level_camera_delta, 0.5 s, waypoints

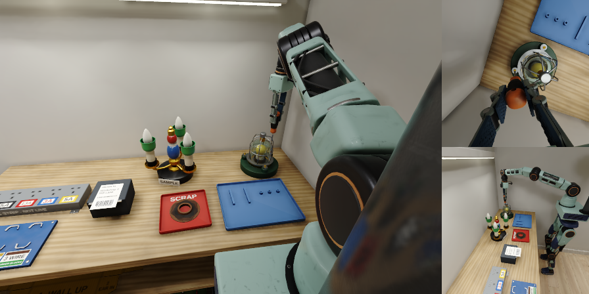R 246 343 836, 0 100 1, -71 1 -70, 31. Base. Camera 580, 1 51 86, 100 -2 0

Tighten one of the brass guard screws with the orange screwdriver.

R503499501500365498470 B500500500
